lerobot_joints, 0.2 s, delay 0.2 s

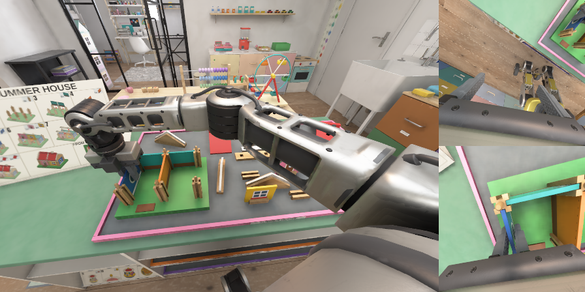R joints 86 -8 -91 59 -94 87 -95, 476 92 70, 1 -1 -100, -32 -95 0, 14. L joints 20 115 17 125 -47 104 -140, 243 323 318, 0 0 -100, 0 -100 0, 110. Torso joints 359. Base. Head -25 42. Camera 116 -35 439, 67 -32 -67, -42 -91 0
{"right_j1.pos": 86.2, "right_j2.pos": -7.7, "right_j3.pos": -91.4, "right_j4.pos": 58.9, "right_j5.pos": -93.7, "right_j6.pos": 87.4, "right_j7.pos": -94.7, "right_grip.pos": 12, "left_j1.pos": 20.5, "left_j2.pos": 115.3, "left_j3.pos": 16.9, "left_j4.pos": 125.3, "left_j5.pos": -47.0, "left_j6.pos": 104.0, "left_j7.pos": -139.9, "left_grip.pos": 100, "t1.pos": 359.3, "forward.pos": 0.0, "left.pos": 0.0, "turn_left.pos": 0.0, "pan.pos": -25.0, "tilt.pos": 41.9}

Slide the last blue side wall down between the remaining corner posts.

{"right_j1.pos": 86.9, "right_j2.pos": -7.7, "right_j3.pos": -91.2, "right_j4.pos": 59.3, "right_j5.pos": -93.4, "right_j6.pos": 87.9, "right_j7.pos": -94.4, "right_grip.pos": 18, "left_j1.pos": 20.5, "left_j2.pos": 115.2, "left_j3.pos": 16.9, "left_j4.pos": 125.3, "left_j5.pos": -46.9, "left_j6.pos": 104.1, "left_j7.pos": -139.9, "left_grip.pos": 100, "t1.pos": 359.3, "forward.pos": 0.0, "left.pos": 0.0, "turn_left.pos": 0.0, "pan.pos": -25.0, "tilt.pos": 41.9}
